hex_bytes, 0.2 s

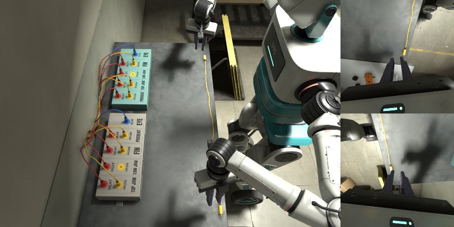R 155 862 969, 6 97 22, -96 0 29, 21. L 153 862 221, 5 97 -23, 96 1 28, 21. Base. Camera 971, 1 83 55, 100 -1 0

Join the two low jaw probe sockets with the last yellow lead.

7707458F17B56966F2D557DE8DA8D48486AF8F7D55800800800
